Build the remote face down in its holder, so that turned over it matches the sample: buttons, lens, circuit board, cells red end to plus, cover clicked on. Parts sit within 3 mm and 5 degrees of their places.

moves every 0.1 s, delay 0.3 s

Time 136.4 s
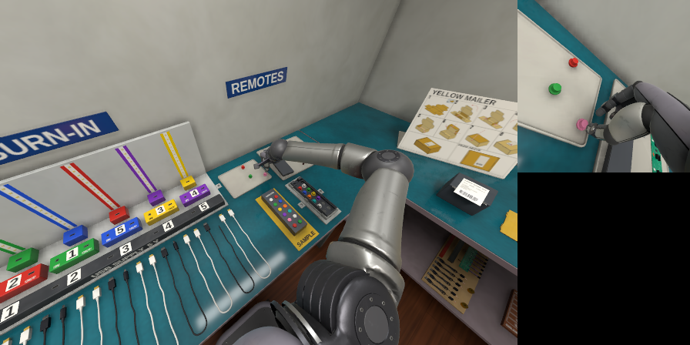C547 R507636383500600500468500595007t513525605i513553606m505536562r492534555e568568314 E464547

R501499498
hold
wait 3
R499506499t500498500i500502500
R498514499
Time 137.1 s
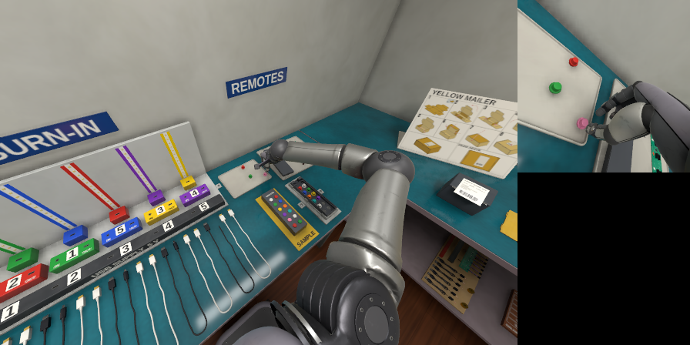C547 R507636383500600500468500595007t513525605i513553606m505536562r492534555e569568314 E464547

R498518499
R498517499
R499511499
hold
hold
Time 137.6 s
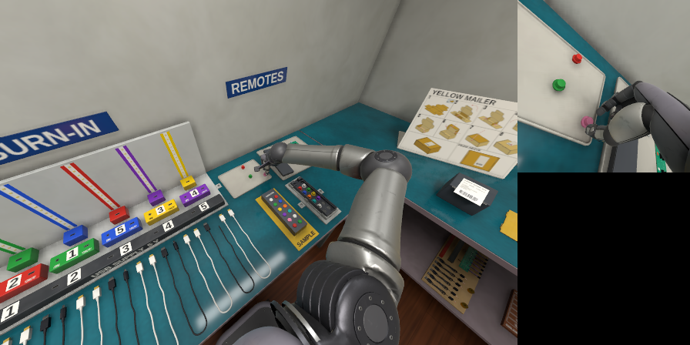C547 R507641383500600500468500595010t513523605i513555606m505537562r492534555e567569315 E464547

R500500499
hold
hold
Rt500506500i500494500
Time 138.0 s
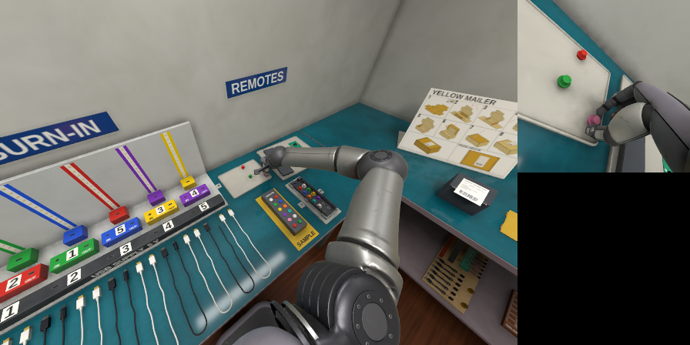C547 R507643383500600500468500595010t512523605i513555606m505537562r492534555e567569316 E464547

hold
Rt500506500i500494500
Rt500502499i500497499
Rt501505498i501494498m500500499r500500499
Ri501495498m500500497r500500498
R501493499t501506499i501495499r500500497
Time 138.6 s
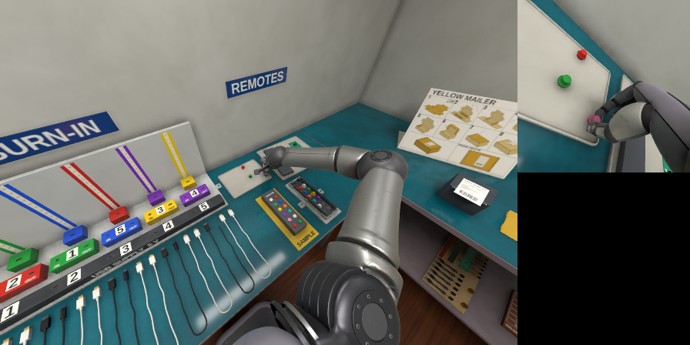C547 R507643383500600500468500595004t512527605i513551606m505537562r492534555e567569316 E464547

R503480497t500506499m500500497
R511469491
R523464482m500500498r500501499
R536471472
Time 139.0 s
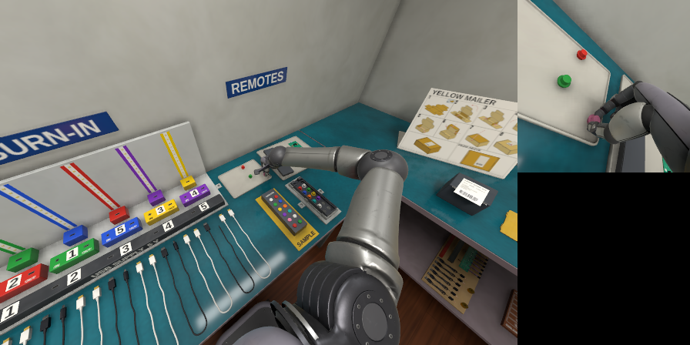C547 R507642383500600500468500595002t513528605i513549606m505537560r492534553e568569315 E464547

R545482466
R550493463
R552498461500500500500e533553440
R553500461
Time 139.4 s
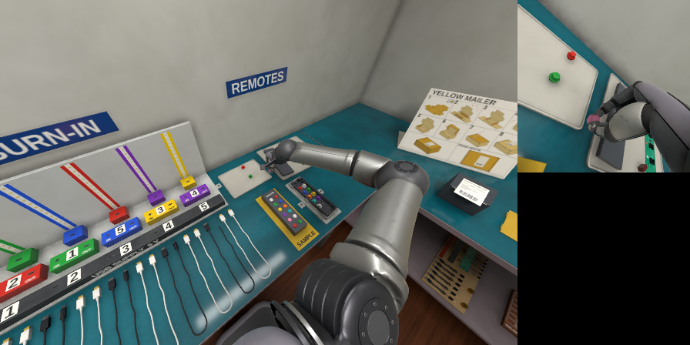C547 R516632377500600500468500595002t513529605i513550606m505537558r492535551e581577303 E464547

R554500461
R554500461
R554500461
R553501462e504521440
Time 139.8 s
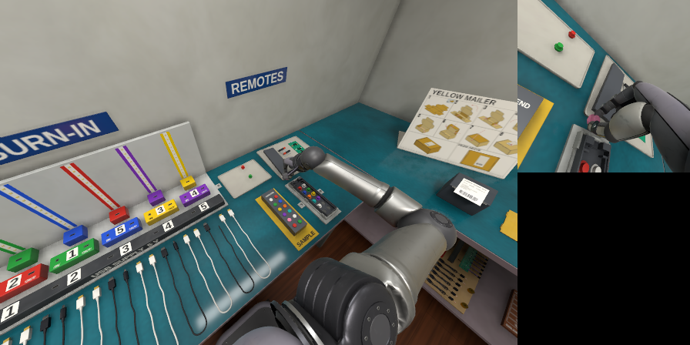C547 R533631364499600500468499595002t513529605i513550606m505537558r492535551e591594283 E464547

R550502464e501516443
R542507469e499508452
R531513477e501497463
R519514486e502493476
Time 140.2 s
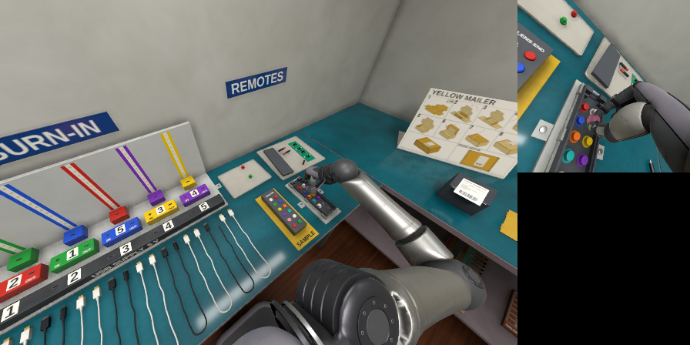C547 R552631351499600500468499595002t513529605i513550606m505537558r492535551e593602262 E464547

R509509493e502493488
hold
hold
R499500500
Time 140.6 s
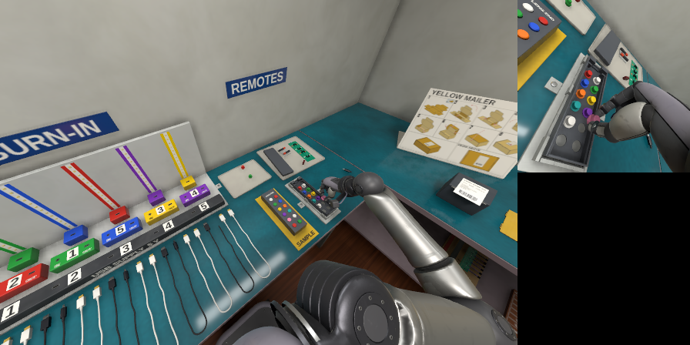C547 R562635344500600500468500595002t513529605i513550606m505537558r492535551e593601252 E464547

hold
hold
hold
R498500501
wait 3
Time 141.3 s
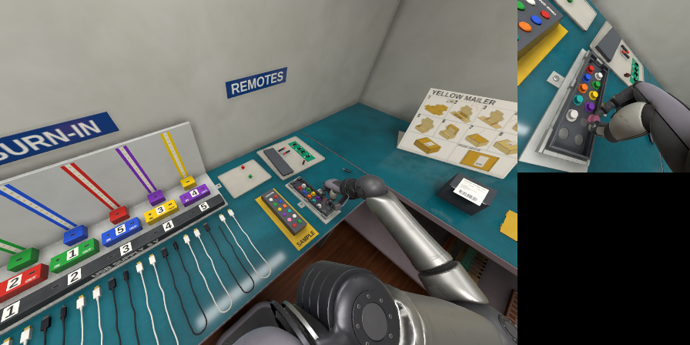C547 R563635343500600500468500595002t513529605i513550606m505537558r492535551e594601251 E464547

hold
R499506501e503493501
R499512502e505488501
R499515502e505487501
R499513501e504489501
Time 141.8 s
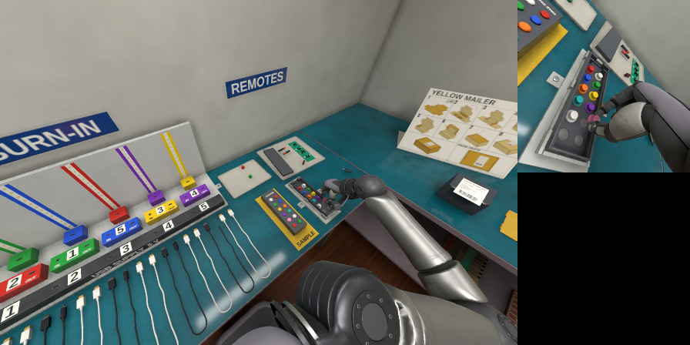C547 R563636344500600500468500595002t513529605i513550606m505537558r492535551e594600252 E464547

R499509500
Rt501505499r500500499
hold
hold
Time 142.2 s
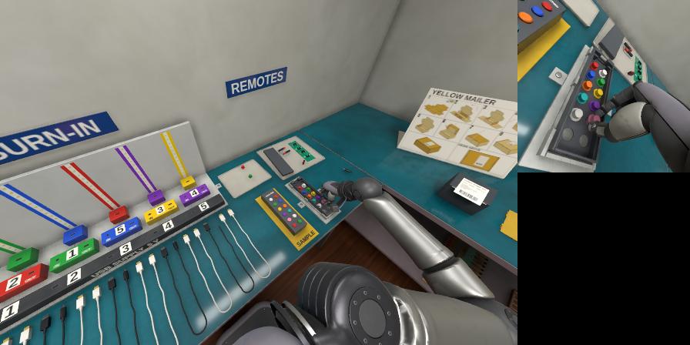C547 R563640344500600500468500595002t513529605i513550606m505537558r492535551e595596252 E464547

Rt501504499i500496499
Rt500501500i500499500
Rt500499500i500501500
Rt500498500i500502500
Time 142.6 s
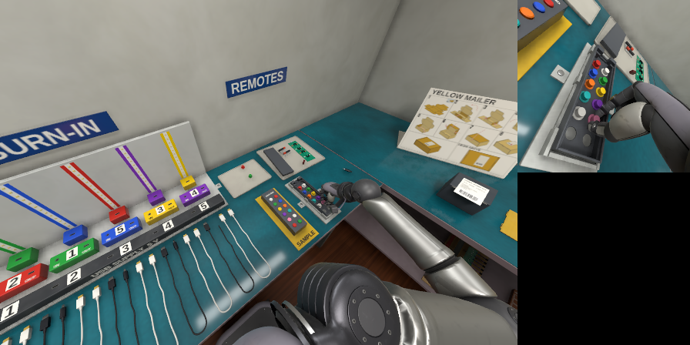C547 R563641344500600500468500595002t513529605i513549606m505537558r492535551e595596252 E464547

Rt500497500i500504500
Rt500497500i500504500
Ri500504500
hold
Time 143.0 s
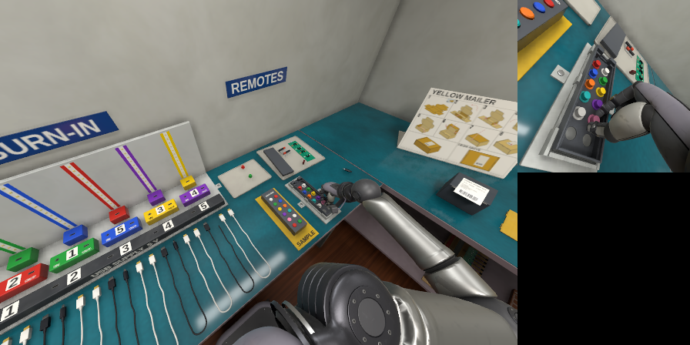C547 R563641344500600500468500595004t513527605i513551606m505537558r492535551e595596252 E464547

Ri499502500
Ri499502500
R498498500i499502500
R498492500
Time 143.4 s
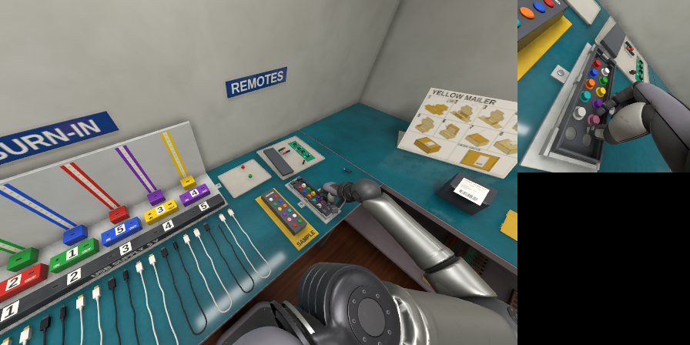C547 R563641344500600500468500595008t513524605i513554606m505537558r492535551e595596252 E464547

R497484501
R492477504m500500501r500500501
R483474508i500499500m500500502r500499503
R467478516500496500500t500501500i500498500m500499503r500499504
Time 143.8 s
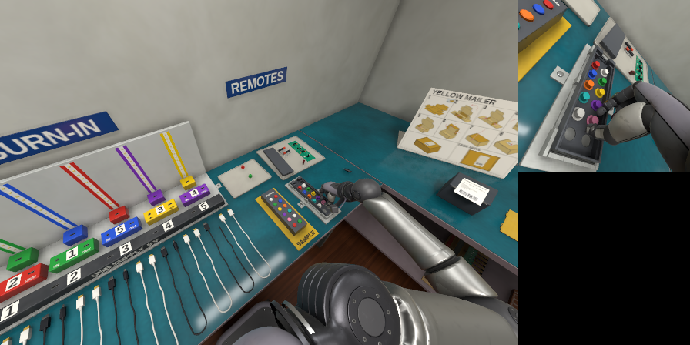C547 R562639344500600500468500595009t513524605i513556606m505537558r492535551e595595252 E464547

R452485524500492500500
R440492530500485500500m500500502r500500502
R434496533500480500500
R431499534500476500500m500501502
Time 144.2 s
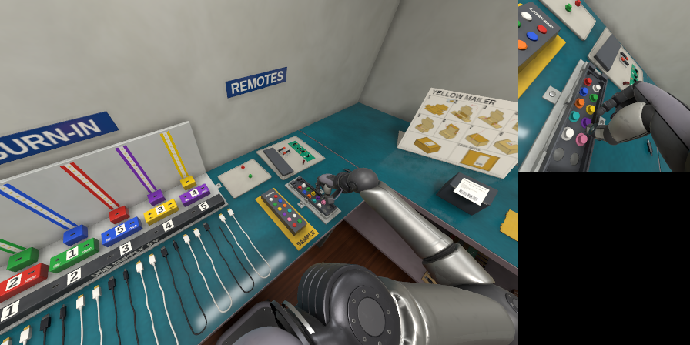C547 R553631349500600500464500593008t513525605i513554606m505536560r492534554e596593261 E464547

R429499534501475500500
R429499534501475500500
R430499534501475500500
R430499534500474500500
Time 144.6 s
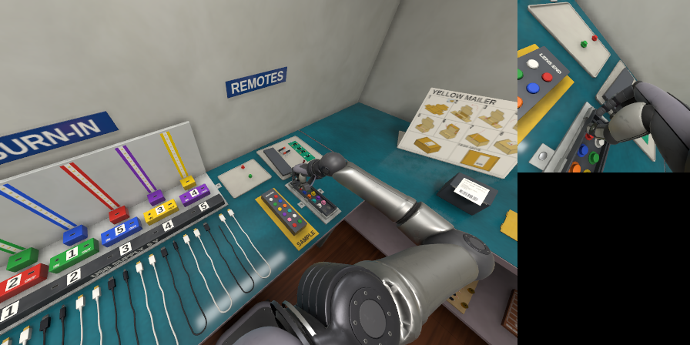C547 R531630360500600500442500581008t513525605i513554606m505537562r492534555e592586285 E464547

R431500534500475500500
R436502531501481500500
R443506527501488501500
R458512519501494501500
